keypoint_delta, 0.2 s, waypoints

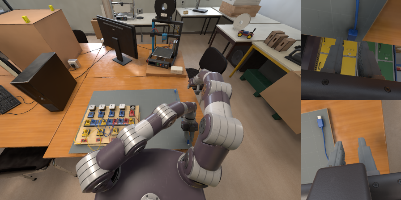R 331 615 620, -1 90 45, 100 0 3, 27. L 255 714 228, 3 77 -64, 100 -2 2, 28. Base. Camera 763, 0 79 62, 100 0 0

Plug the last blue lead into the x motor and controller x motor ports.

R500500500 L500519512500482480500482480 B500500500
